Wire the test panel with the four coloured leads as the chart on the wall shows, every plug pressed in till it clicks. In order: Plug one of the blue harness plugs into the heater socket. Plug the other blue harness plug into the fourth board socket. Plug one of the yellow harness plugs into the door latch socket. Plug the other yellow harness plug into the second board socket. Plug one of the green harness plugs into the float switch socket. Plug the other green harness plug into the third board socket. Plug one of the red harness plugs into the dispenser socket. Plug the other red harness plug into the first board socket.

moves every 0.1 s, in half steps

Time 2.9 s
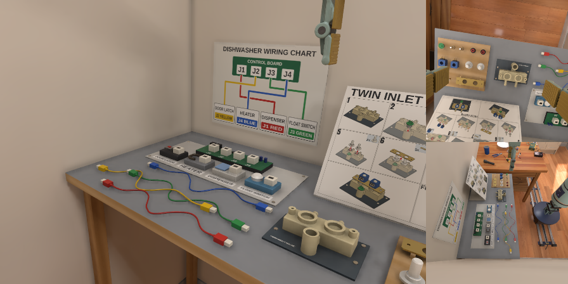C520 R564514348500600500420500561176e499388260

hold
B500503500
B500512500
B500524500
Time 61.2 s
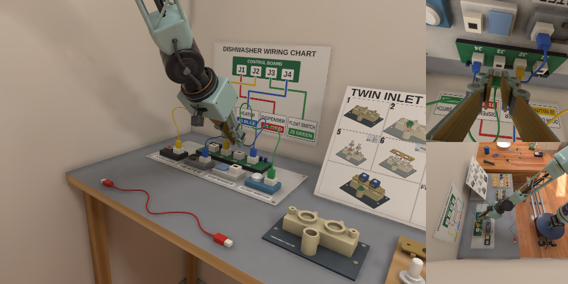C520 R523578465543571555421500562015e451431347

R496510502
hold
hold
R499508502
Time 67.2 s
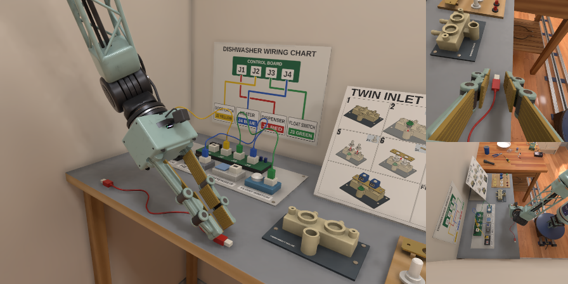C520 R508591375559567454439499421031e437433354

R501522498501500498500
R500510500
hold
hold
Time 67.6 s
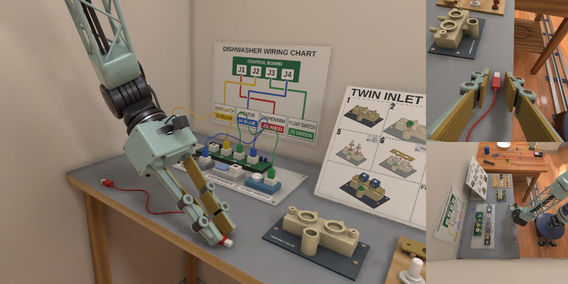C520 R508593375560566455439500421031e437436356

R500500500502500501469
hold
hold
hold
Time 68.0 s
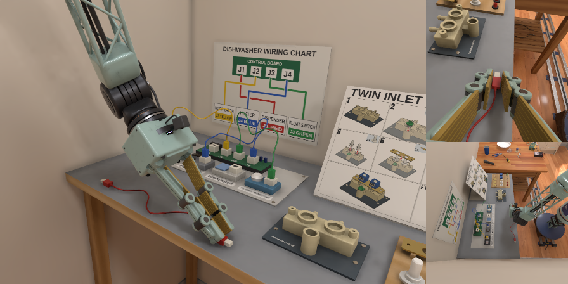C520 R508593375559567455439500421016e437435355

hold
hold
hold
hold
R500476500505504503500
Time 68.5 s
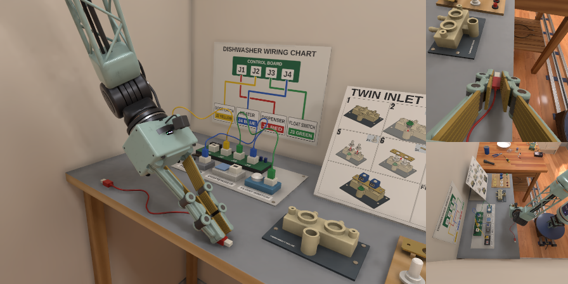C520 R508593375559567455439500421015e437435355

R502454501513510505500
R504444505526518511500
R507452511538526515500
R509460521543530518500
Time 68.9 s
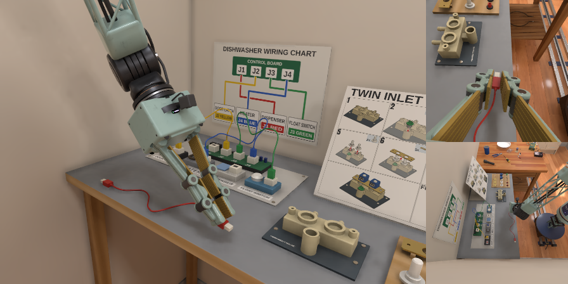C520 R508583376551577461430510429015e440422345

R509468533546528517500
R510478543546528517500
R511484545544528516500
R512490551547528515500
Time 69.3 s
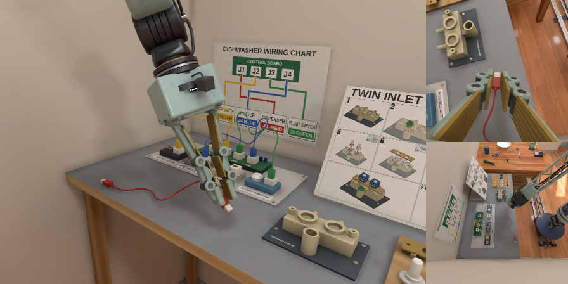C520 R510578384536591477416521450015e445412333

R511494553547530515500
R510496554547530515500
R509496556546530513500
R509496556546532513500
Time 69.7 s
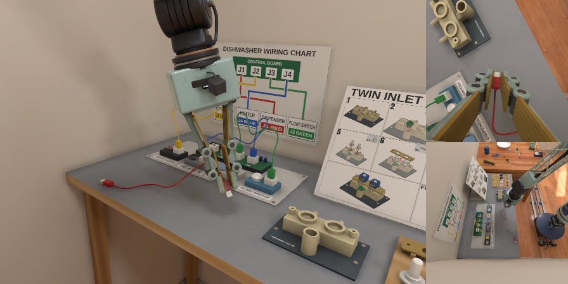C520 R512577396525597500406524478015e451408326

R507498560546532513500
R508498562545532510500
R507498564543534509500
R507498569544534507500
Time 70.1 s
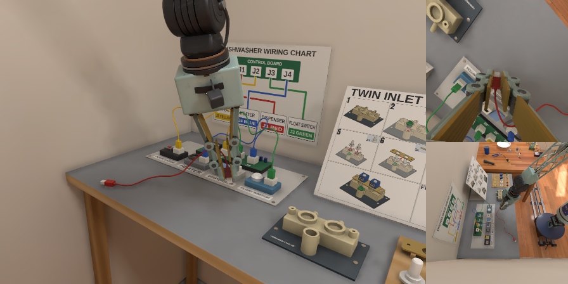C520 R513576409521595523402519508015e454407323

R507500569543534506500
R509500565539532504500
R508498562536532502500
R509500568533532498500
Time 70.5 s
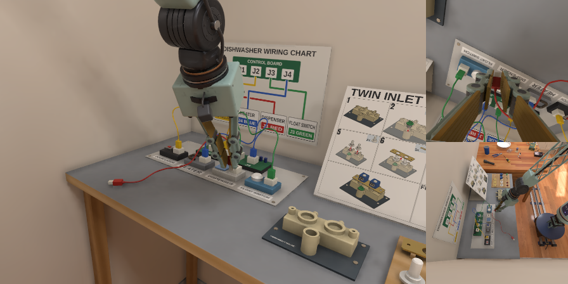C520 R515576422525587542407510536015e455409325

R510500575534536497500
R512504572533536496500
R512514555526530494500
R508520535517520494500
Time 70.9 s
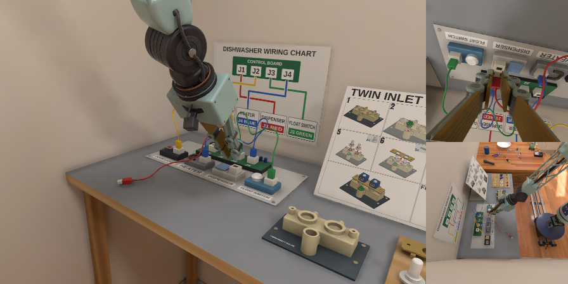C520 R517577436537577551419501558015e452415333

R502522513
R499516502
hold
hold
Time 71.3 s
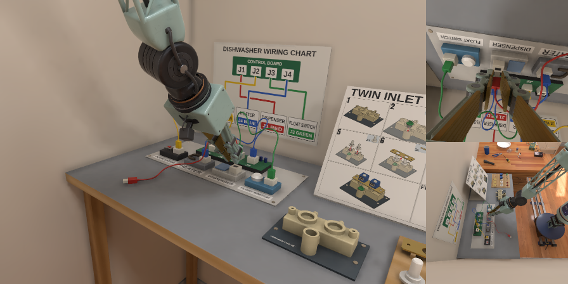C520 R518580438541574553421500561015e452418336

hold
hold
hold
R500508500500502500500
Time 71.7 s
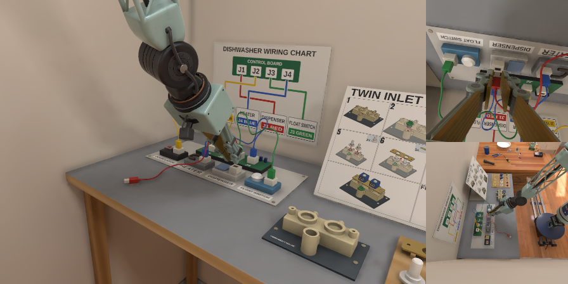C520 R518580438541575553421500561015e452418336

R500516500
R499518502
R498516499
R500514500
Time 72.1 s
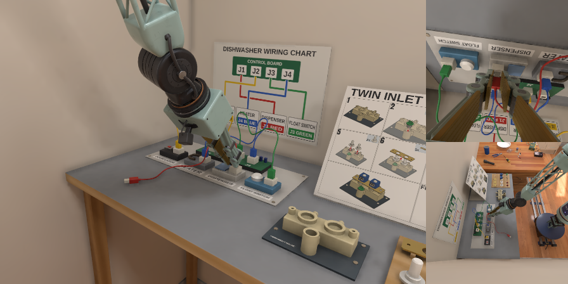C520 R518583438542574552422500562015e452420338

R500518500
R500520500499500502500
R500524500
R500526500
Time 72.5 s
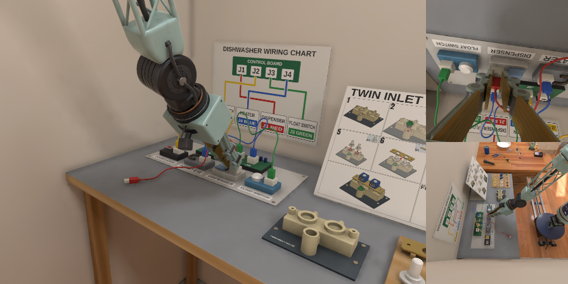C520 R518585438542573553421500562015e453422339

R500528500
R501522498
hold
hold
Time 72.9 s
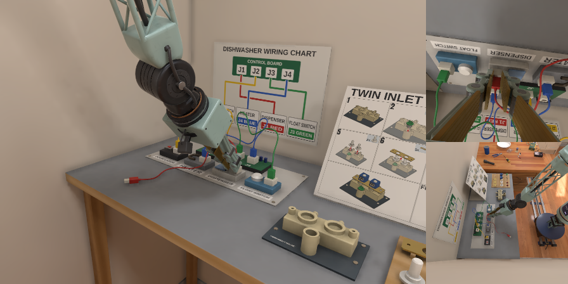C520 R518586438543573554422500562015e453423340

R498512499
R500504500495500504515
R498502499
hold
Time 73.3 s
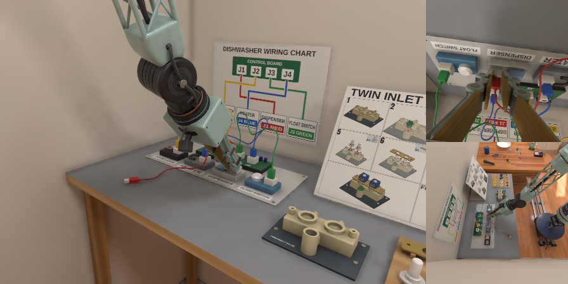C520 R518586438541574553422499562020e453423339

R500500500
R501498498
R491480488
R478462474499500502500
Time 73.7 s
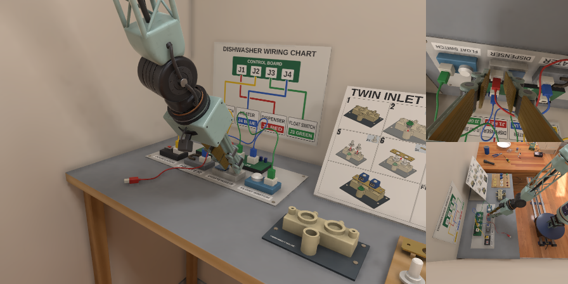C520 R517585437541574553422499562031e453421338

R469444466497506517500
R460442465494512534500
R452444472493516544500
R440452479490516550500
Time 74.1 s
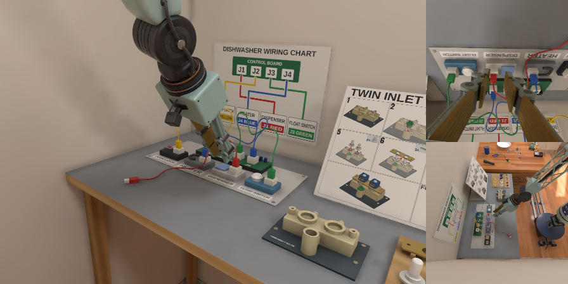C520 R509573430531582549428487568031e449409328

R433466491486512552500
R428474500484510551500
R425480510483510550500
R426488512480510551500
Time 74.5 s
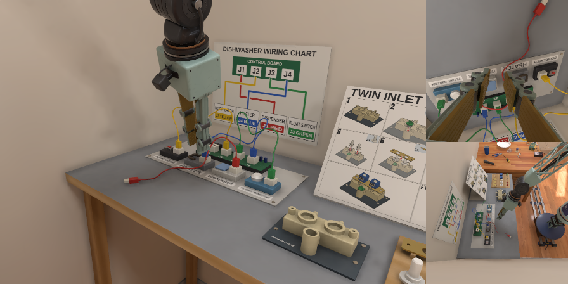C520 R494567429505592538442472577031e448406325

R427492513478508550500
R427494513478506550500
R425494514476506549500
R425496517473506547500
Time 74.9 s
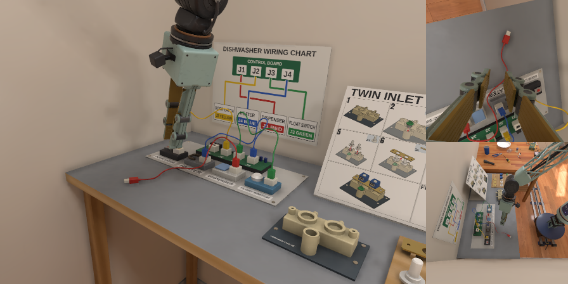C520 R478565432477595523458469585031e452413331

R426504515470502547500
R430516513468500546500
R440534512467500541500
R448544509466500538500
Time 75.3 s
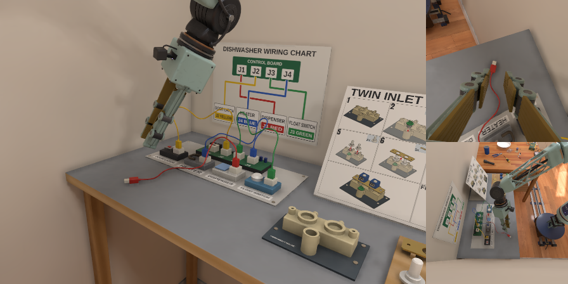C520 R464568434452587502467480592031e457432345

R461554507468498535500
R475560504472498532500
R480558502474498529500
R486554501476498525500
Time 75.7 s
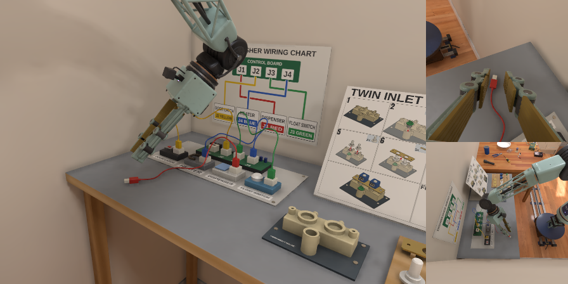C520 R458579436436575483468494595031e463460358

R488548500480498518500
R492536498489500512500
R494522499
R497510498
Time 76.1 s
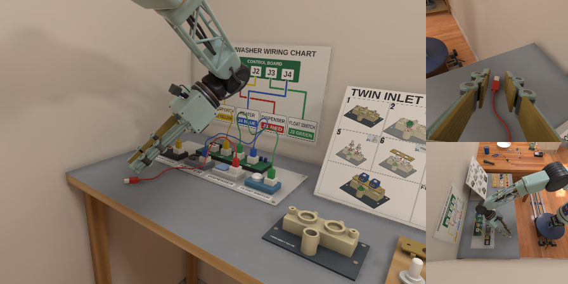C520 R456586435430567476468501595031e465476363

R499504502502500501500
R500500500
hold
R498504499500502500500
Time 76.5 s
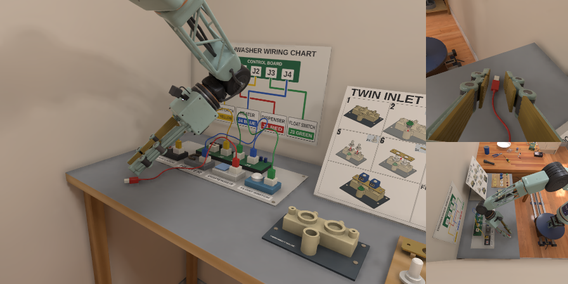C520 R456587435430567476468500595031e466476363

R495518497500508500500
R493530496500514500500
R495528497
R498520499
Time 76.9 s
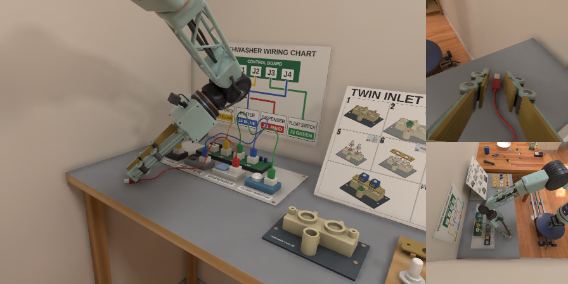C520 R455591435428567481474500597031e467475362

R500510500
hold
R500500500500500500469
R500500500
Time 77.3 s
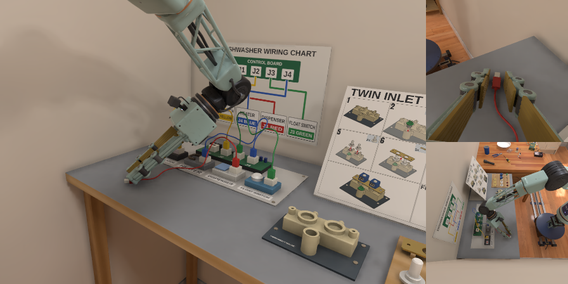C520 R455593435428567481474500597031e467476362

hold
hold
hold
hold
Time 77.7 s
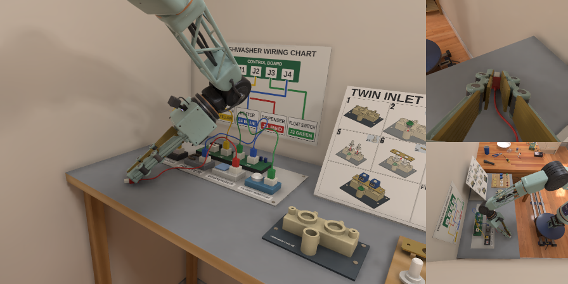C520 R455593435428567481474500597015e467476362

hold
hold
R499476502501498491500
R498452503499496481500
R500436507500494463500
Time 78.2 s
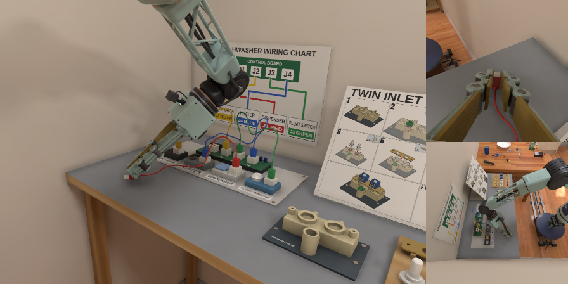C520 R455588435431570480473501596015e464470361

R506442513500490449500
R516450521501488443500
R525458528505488440500
R532468532506488441500
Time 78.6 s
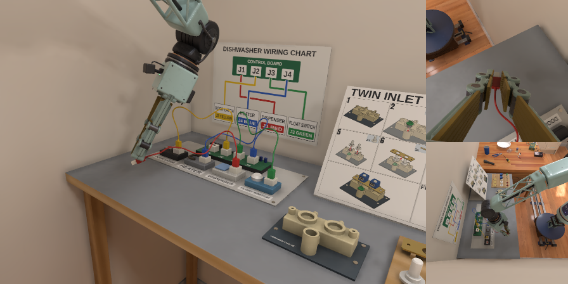C520 R458578439461590478470510595015e449450360

R536472534509488441500
R541478537514488441500
R543480537515486442500
R547482539517484443500
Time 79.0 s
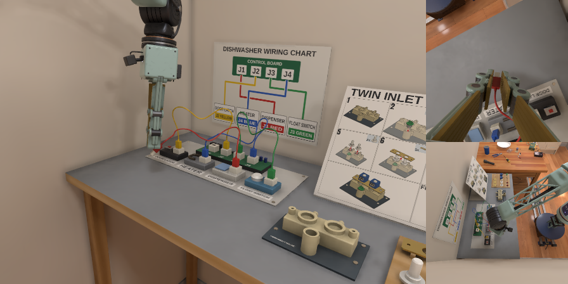C520 R466573446499599484467515593015e435438358

R551482543519482444500
R554482547522478446500
R556486551525474450500
R560490556527470453500
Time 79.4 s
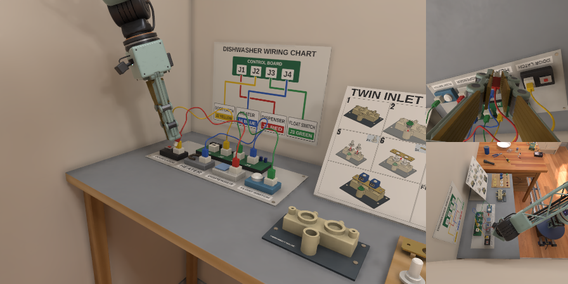C520 R477570455534594500459515590015e424431356

R562496561529468459500
R561498563530468469500
R559500562529466478500
R559506562527466486500
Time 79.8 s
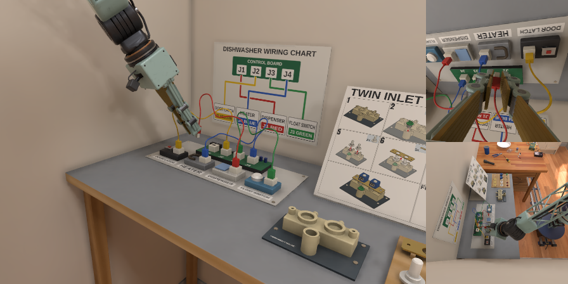C520 R491570468551582525443511581015e424429355

R556514563526464492500
R558522559524464495500
R544530544519468499500
R525538524512474503500
